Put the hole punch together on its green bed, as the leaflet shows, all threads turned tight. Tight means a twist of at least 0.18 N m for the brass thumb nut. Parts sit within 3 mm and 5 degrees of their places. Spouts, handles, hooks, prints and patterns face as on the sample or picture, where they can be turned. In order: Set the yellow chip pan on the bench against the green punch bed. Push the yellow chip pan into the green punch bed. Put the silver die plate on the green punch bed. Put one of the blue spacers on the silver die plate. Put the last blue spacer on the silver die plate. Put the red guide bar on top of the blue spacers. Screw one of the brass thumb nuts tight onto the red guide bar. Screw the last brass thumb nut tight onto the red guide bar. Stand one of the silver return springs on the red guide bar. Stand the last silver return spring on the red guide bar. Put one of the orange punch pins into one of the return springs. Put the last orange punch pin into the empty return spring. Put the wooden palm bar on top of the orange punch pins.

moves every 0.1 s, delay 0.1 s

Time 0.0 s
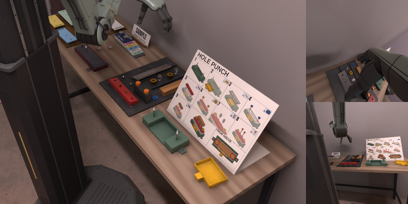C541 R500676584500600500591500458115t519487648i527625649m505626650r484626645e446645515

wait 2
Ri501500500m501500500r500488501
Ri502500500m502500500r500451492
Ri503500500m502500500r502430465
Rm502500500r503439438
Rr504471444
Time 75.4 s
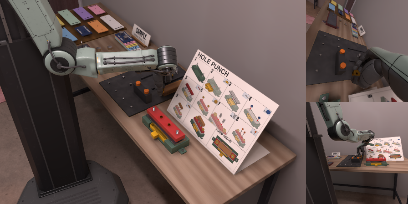C541 R506715517500600501501499600019t520536648i530572649m508576649r486550570e426650480

R515490439499502500500
R515489439r500501499
R514489440498501500500
R514489441498502501500
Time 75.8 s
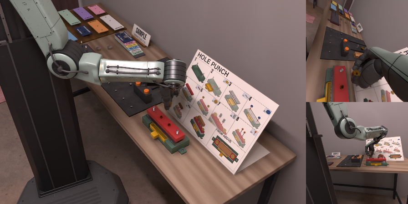C541 R513710490501600501503498600018t519536648i531571649m508576649r486551568e432648473

R514490445499502501500
R512491452
R509495464499501500500
R506501477
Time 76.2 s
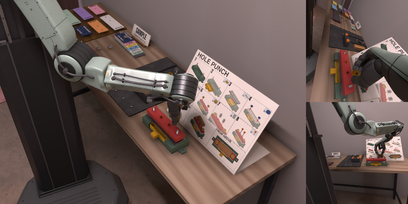C541 R518706467500600501506499600018t519536648i531571649m508576649r486552567e441644464

R503504489
R501502496
hold
hold
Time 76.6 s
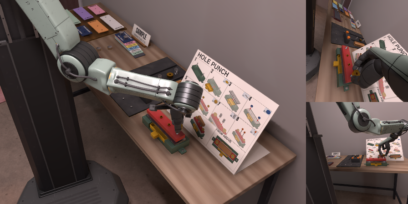C541 R520706460500600500507500600018t519536648i531571649m508576649r486552567e444642461

hold
R499504501500500499500
R498507502500500498500
R498507501
R499506500
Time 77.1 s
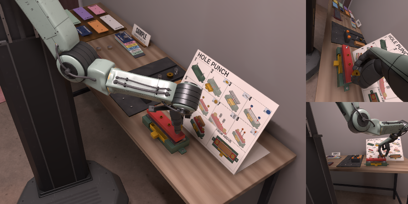C541 R520708460501600500506500600018t519536648i531571649m508576649r486552567e443642461

hold
hold
hold
hold
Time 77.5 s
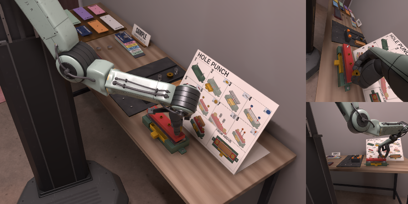C541 R520710460502600500507500600018t519536648i531571649m508576649r486552567e443642461

R500502500501500499500
R500504500502502498500
R500504500501514499500i498492498m499490496
R500503501500527499500
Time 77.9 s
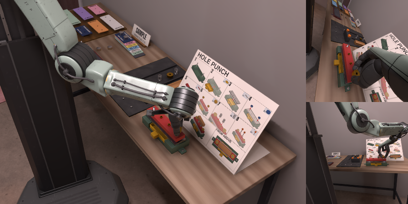C541 R520711460503600502511498599018t520536648i531571649m508575649r486552567e442643461

R500502501500532499500
R501502501500532500500
R501502501500532500500
R501502501500533499500
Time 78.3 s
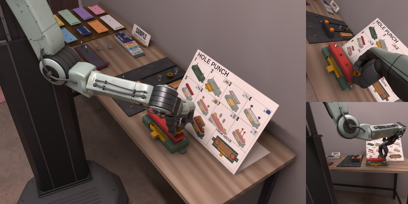C541 R520711461503600500555498583018t520535648i530571650m507575649r486552567e429648466

R501502501499533499500
R501502501499530500500
R501502500500519499500
hold
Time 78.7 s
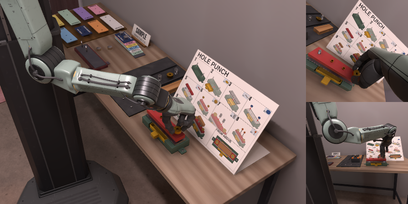C541 R520711461503600498586498550018t519535648i530571650m507575649r486552567e415652472

hold
R503501499t501513497i499494498m500493497
R504501500t500505499i500498499m500498499
R504501502t499500500i500501500m500501500
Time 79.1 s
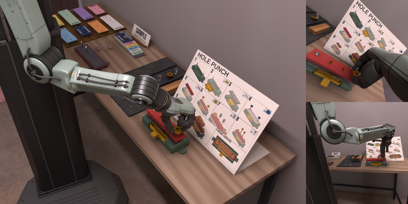C541 R520711461504600498588497548019t520534648i530571649m507574649r486552567e413652473

R504501507500498501500
R506501517500486501500t500501499i500502500m500502500
R508501525500473501500t501503499i500502500m500502500
R512501522500468501500t500504498i500504500m500504500
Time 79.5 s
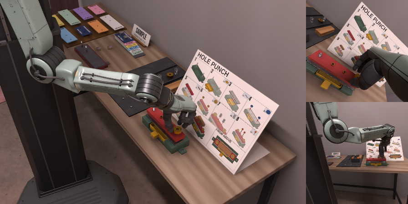C541 R521711466503600498580499560028t520526649i530572649m507576649r486552567e416652473

R516501513501467501500t498501499i500509501m500507501r500499503
R515500501501467502500t496494500i500513501m500509501r500499506
R510500490500468502500t496491500r500499506
R501500482500474501500t495488501r500499507
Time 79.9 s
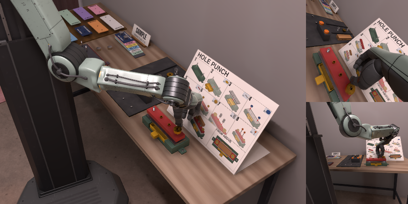C541 R527712471501600500542500591032t521533647i530583650m508584650r486550572e434647468

R492500479500481501500t497487501m501502500r500499506
R483500484500490501500t500489502r500498505
R480500492t502494501r500499503
R480501503t502500501i501500500
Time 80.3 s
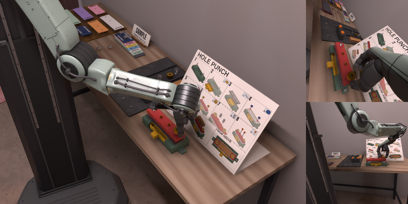C541 R523712463500600500520500598048t517519649i530586650m508587650r486549579e443643462

R484500512t502505500
R493500518t502507500
R503501520t502508500
R512501516t500509499
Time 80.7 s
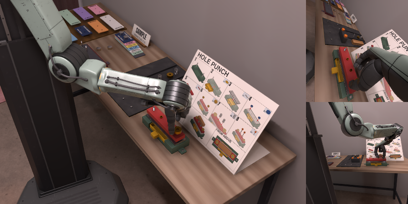C541 R517712469500600499520501598048t522519649i531586650m508587650r486548580e436646466

R520500509t496509499
R523500499t493506499
R520500488t491500500
R511501480t493495500
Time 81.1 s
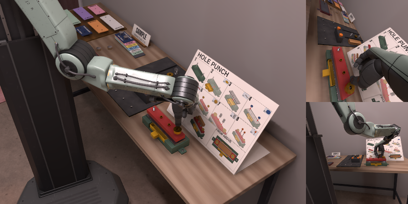C541 R524712472500600499520501598033t522534648i531586650m508587650r486549580e441644466

R500500477t496492501
R488500482t499491501
R481500490t501492501
R480500501t504495500
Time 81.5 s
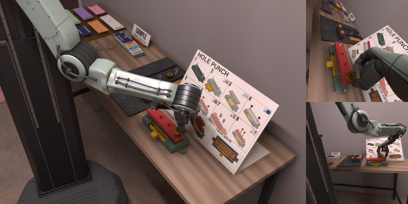C541 R523712463500600500520500598042t513526648i531586650m508587650r486549580e443642462

R483500511t505498500
R490501518t506502500
R500501521t505506500
R511500518t502507500
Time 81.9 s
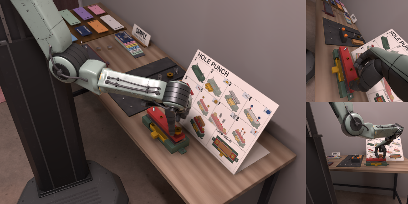C541 R517712468500600499520501598049t521518649i531586650m508587650r486549580e436646465

R519500511t499508499
R522500500t495507499
R522500490t491503500
R513501482t490496501
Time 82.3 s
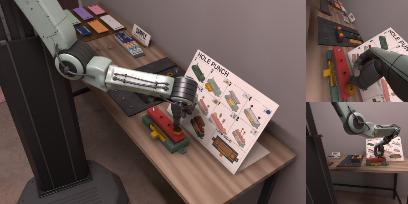C541 R524712472500600499520501598033t526534647i531586650m508587650r486549580e440644466

R503501477t492491502
R491501480t497489502
R482500488t500490501
R479500499t503493500
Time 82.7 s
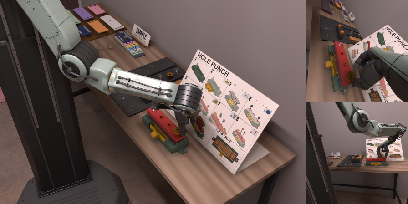C541 R524712464500600500520500598041t513526649i531586650m508587650r486549580e444642462

R481500509t505497500
R489501516t505501500
R499501520t504504500
R509500518t502506500
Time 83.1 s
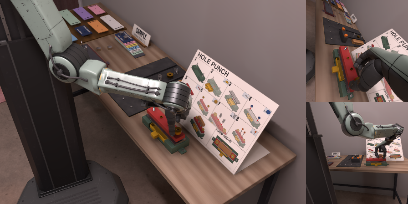C541 R517713468500600499520501598049t520518649i531586650m508587650r486549580e436646465

R517500513t499508499
R523500502t495508499
R524500491t490505499
R517500482t488498500
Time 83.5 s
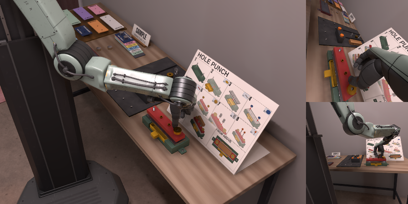C541 R523712472500600499521501598034t527533647i531586650m508587650r486549580e440644466

R506501477t490492501
R493501479t496490502
R483500486t499491502
R479500497t502493501
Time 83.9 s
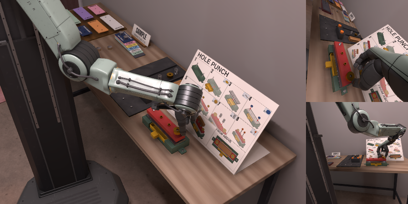C541 R524713464500600500520500598040t513527648i531586650m508587650r486549580e444642463

R481500507t504497501
R489500515t506500500
R497501520t505503500
R508501519t504507499
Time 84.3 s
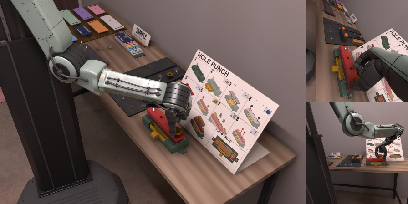C541 R517713467500600499520501598050t519517649i531586650m508587650r486549580e436646465

R516500515t500509499
R522499505t496509499
R524500494t491506499
R519500483t489500500
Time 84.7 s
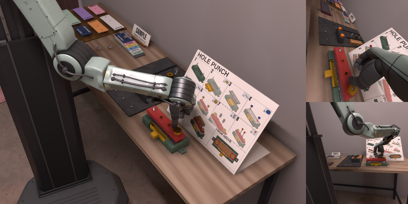C541 R523713472500600499521501598035t527532648i531586650m508587650r486549580e439645466

R508501477t491493501
R495501478t495490502
R485500484t499490502
R480499495t502492501
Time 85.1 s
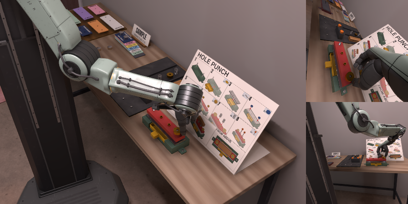C541 R525713464500600500520500598039t514528648i531586650m508587650r486549580e444642463

R480500506t504496500
R487501514t506499500
R495500519t506503500
R505500520t505507500
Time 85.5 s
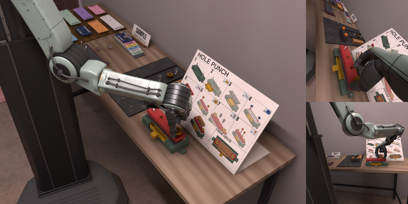C541 R517713467500600499520501598051t517516649i531586650m508587650r486549580e436646465

R514500517t502511499
R521500508t499515499
R525500499t493518498
R522500488t491514499
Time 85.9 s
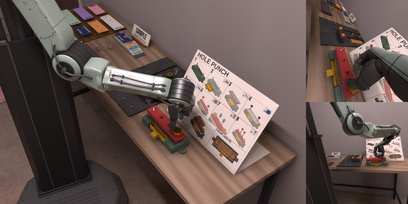C541 R521713471499600499521501598048t534519649i531586650m508587650r486549580e439645466

R518499482t482514499
R515499485t478508499
Rt470501500
Rt467496500
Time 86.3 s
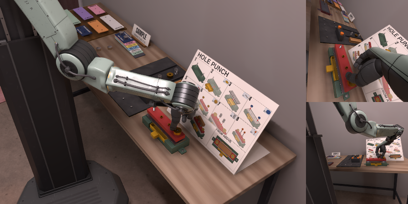C541 R523713468498600500522500598031t542536646i531586650m508587650r486549580e443643464

Rt464494500
R514499494t461492500
R510499487t459491499
R504499481t459489499
